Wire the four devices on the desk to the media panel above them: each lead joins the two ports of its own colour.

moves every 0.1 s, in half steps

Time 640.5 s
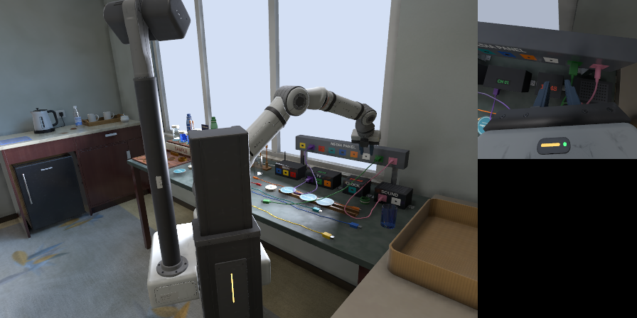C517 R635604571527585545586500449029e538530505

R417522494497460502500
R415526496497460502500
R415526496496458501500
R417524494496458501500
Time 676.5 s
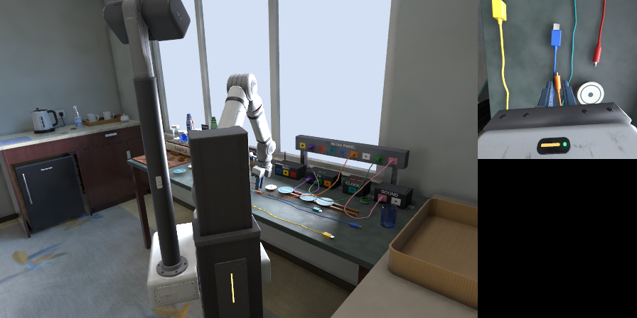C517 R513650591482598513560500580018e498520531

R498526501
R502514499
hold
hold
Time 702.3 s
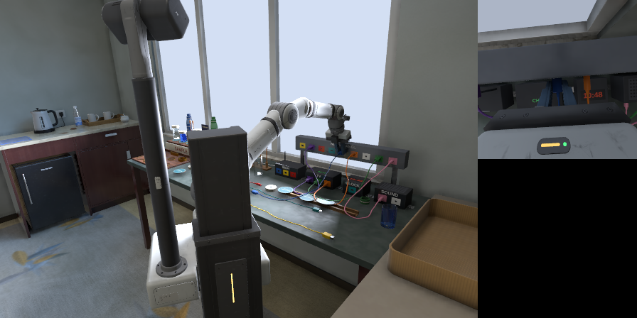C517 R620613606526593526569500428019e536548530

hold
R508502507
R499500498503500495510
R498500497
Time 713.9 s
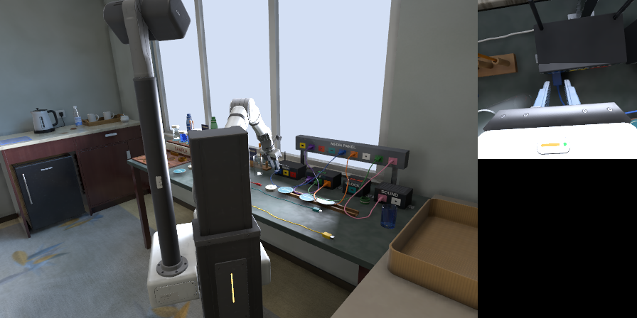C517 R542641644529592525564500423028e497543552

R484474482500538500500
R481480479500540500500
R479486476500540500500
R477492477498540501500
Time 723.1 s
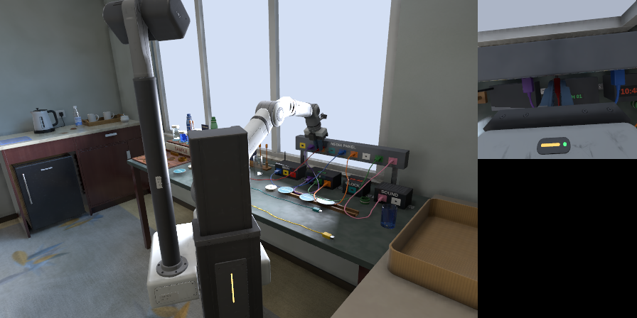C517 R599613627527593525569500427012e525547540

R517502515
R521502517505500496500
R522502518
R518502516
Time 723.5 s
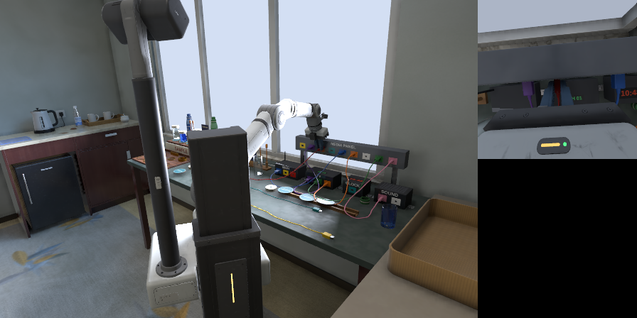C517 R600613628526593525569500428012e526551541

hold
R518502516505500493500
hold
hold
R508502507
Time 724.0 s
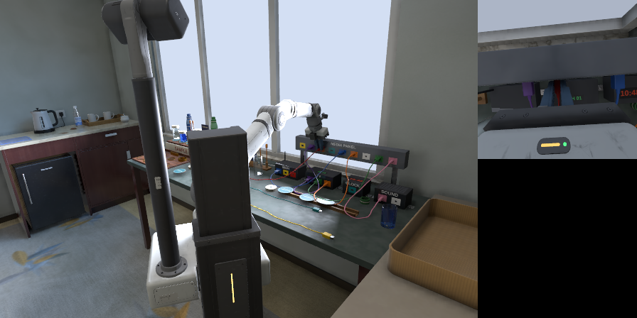C517 R600613628526593525569500428012e526552542

R499500498506500495510
R498500497
hold
hold
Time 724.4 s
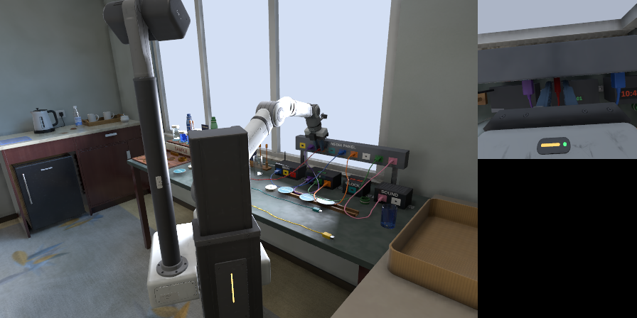C517 R599613627528592527569500428022e525547540

R499494498
R491474495500498500500
R478452495500494500500
R454452503500482500500
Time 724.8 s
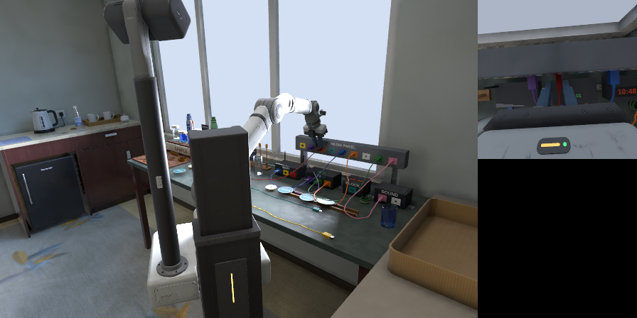C517 R597607627527592528571500430022e523543539

R431466513500468500500
R415484521500462500500
R409494523500460500500
R407506525500460500500
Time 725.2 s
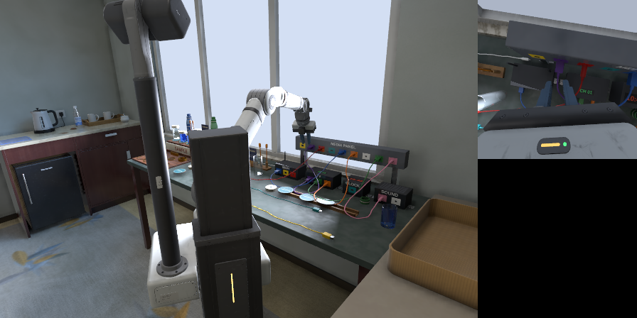C517 R579604631519592534587500451022e516535536

R407514525498460501500
R407520525498460501500
R407522525500460500500
R407522525500460500500
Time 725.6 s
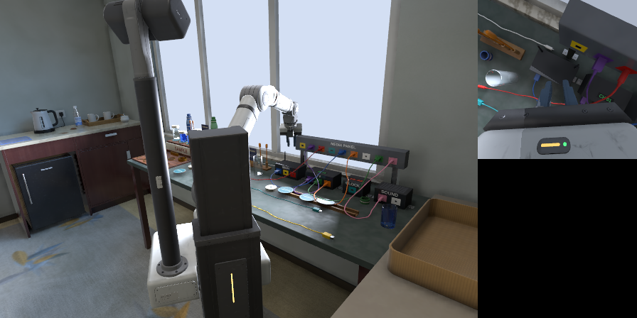C517 R561608636509592538597500477022e510531537

R407522525500460500500
R407522525498462501500
R407522525498462501500
R409522523500460500500
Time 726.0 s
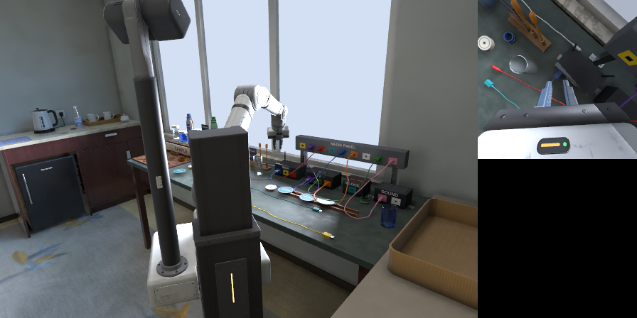C517 R542612641499592538600500504022e504530539

R409524523500460500500
R407522525500460500500
R407522525498460501500
R407522525498460501500
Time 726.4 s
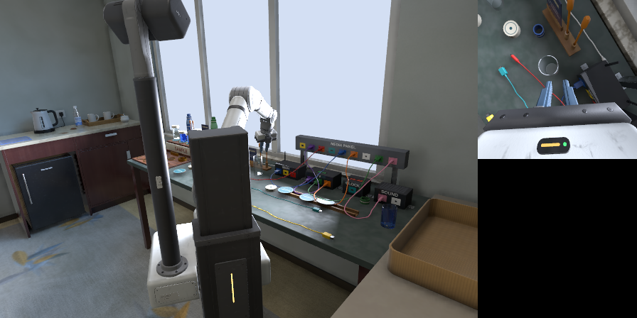C517 R523617647488593536595500532022e499532543

R409522523501460502500
R409524523500460500500
R411526522500462500500
R415536524500462500500
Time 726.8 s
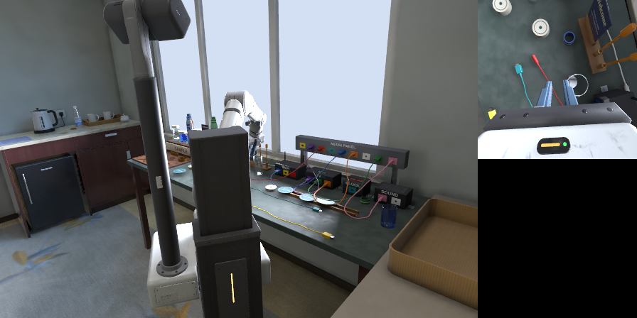C517 R505622652479593531582500557022e493536549

R419546520500460500500
R424554519500460500500
R425556518500462500500
R434552516500466500500
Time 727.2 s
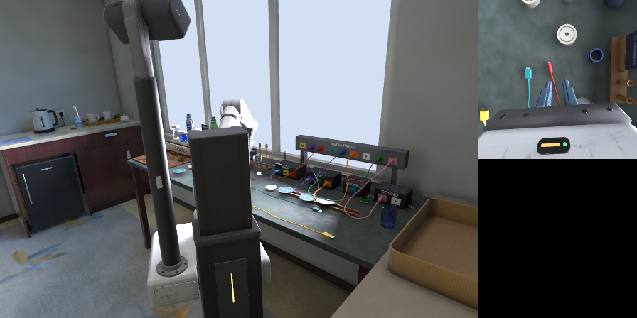C517 R490633656471593524564500577022e488545556

R443546515500470500500
R453540512500474500500
R463532508500482500500
R481518505501490502500
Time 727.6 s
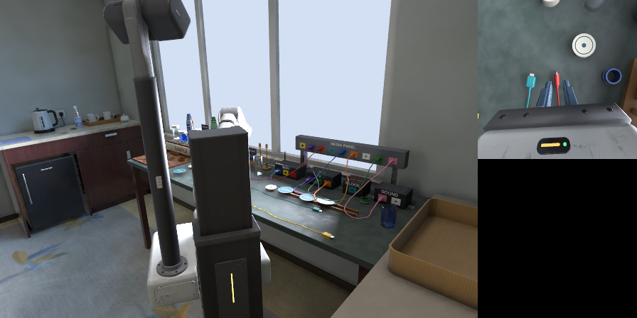C517 R481641658468593519551500586022e485553561

R494506502
hold
hold
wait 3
R497518500500504500500
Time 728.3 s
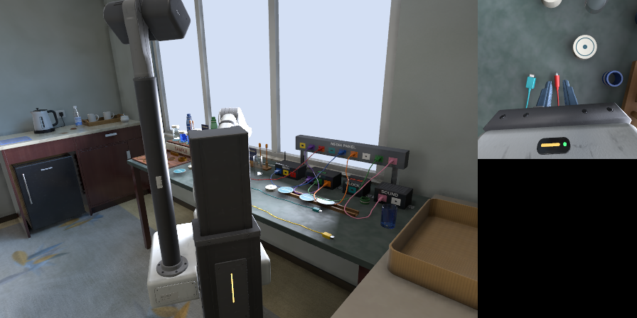C517 R481641658467593519550500587022e485554561

R494538499500508500500
R492552499497508500500
R494548499500506500500
R497538500
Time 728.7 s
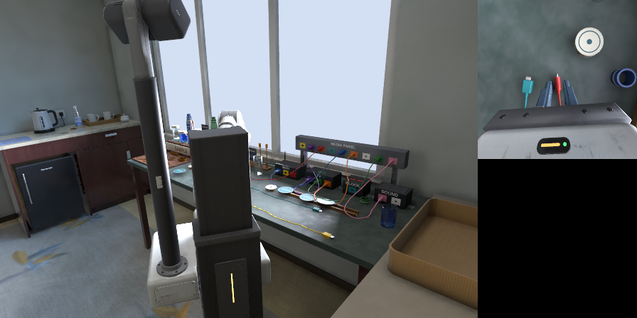C517 R479650658468593520554500584022e484557563

R502528499
hold
hold
R500498500
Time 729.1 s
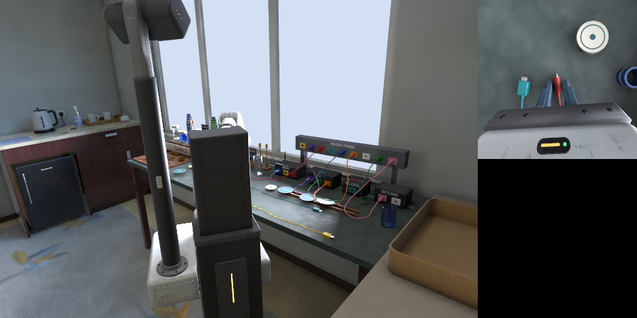C517 R479654658468593521554500584022e484559564

R500500500500500500478
hold
hold
hold
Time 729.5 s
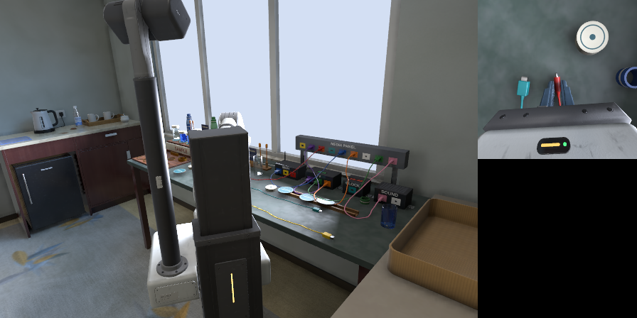C517 R479654658468593521554500584012e484559564

hold
hold
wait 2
R499470498
R502438499500502500500
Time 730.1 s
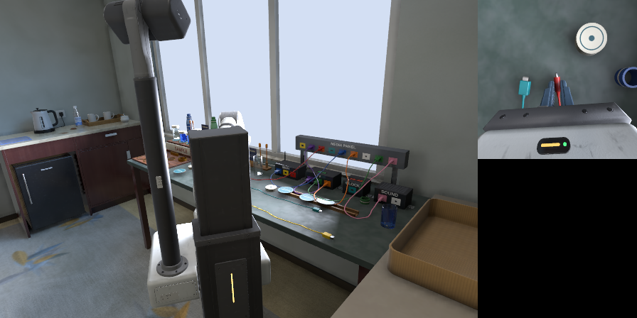C517 R479651658468593521554500584012e484558563

R508404494500512500500
R515392490500524500500
R522384485500532500500
R523382484500534500500
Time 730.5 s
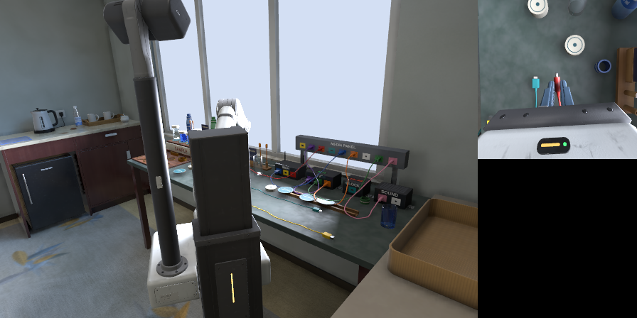C517 R483629656473593526568499573012e484544556

R525382483498536501500
R524382486498536501500
R525384483500536500500
R529388482499536498500
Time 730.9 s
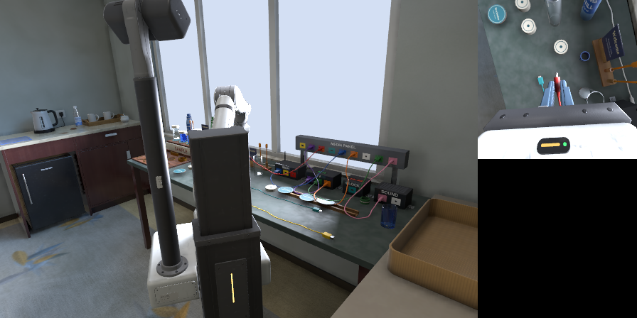C517 R488605653480593532584500554012e483530547

R545404470500536500500
R566428458500536500500
R586460445500538500500
R596484434500538500500
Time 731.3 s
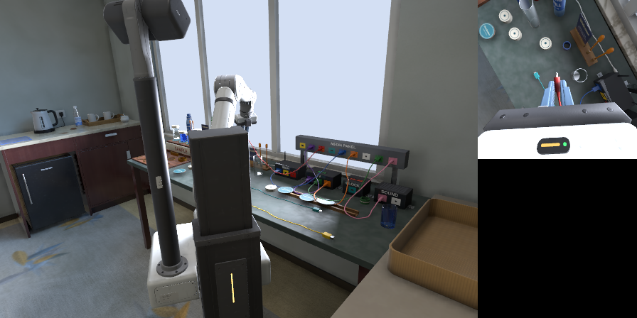C517 R502593644489593536595500530012e485520536

R601500431500536500500
R604500431500536500500
R602500432497536500500
R602500432497536500500
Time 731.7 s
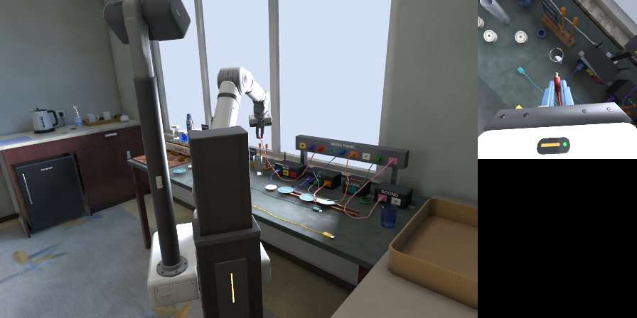C517 R522593629498593538600500505012e490513525

R602500432499536498500
R602504432500536500500
R593524444500538500500
R585552459500538500500
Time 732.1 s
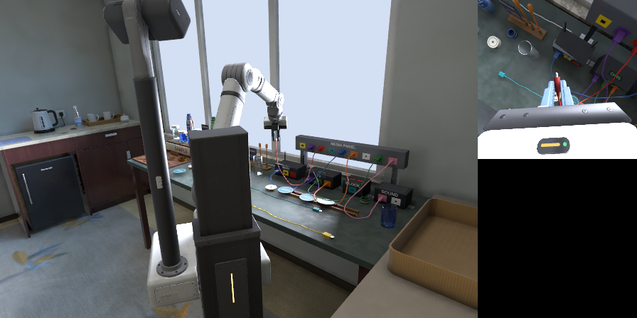C517 R542596617507593537598501479012e495510518

R565584476499538498500
R551602490499536498500
R539612505499536498500
R534614517500536500500
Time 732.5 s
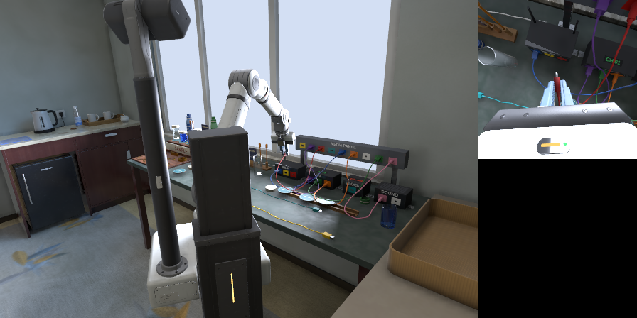C517 R552616615517593533589500455012e500516524

R527614527500536500500
R520610532502534499500
R512602531502532499500
R508588529502528499500
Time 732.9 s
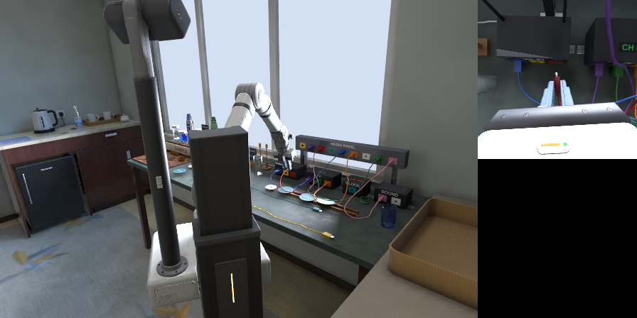C517 R556638621524593529576500435012e505528537

R503572520500524500500
R500556513500518500500
R499532506
hold
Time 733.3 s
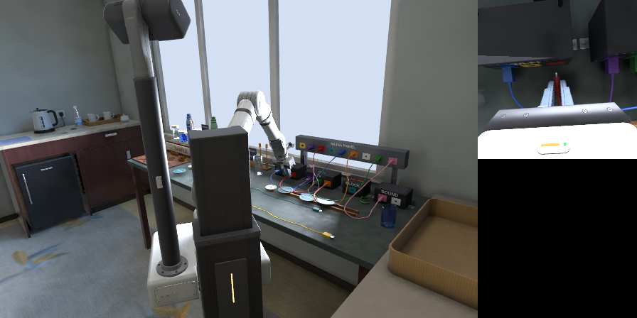C517 R556648624527593526569500428012e506536544

hold
hold
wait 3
R507500505
R513500510
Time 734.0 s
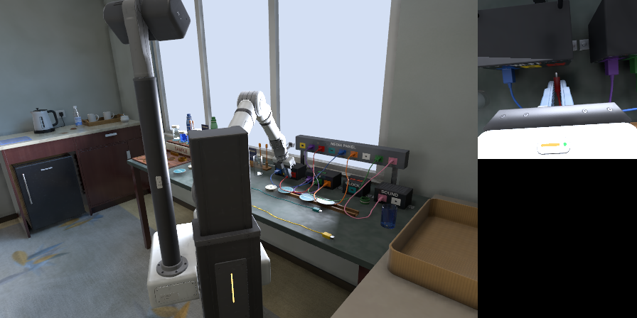C517 R557648625527593526569500428012e507537544

R516500513
R514498512
R513500513
R514500514
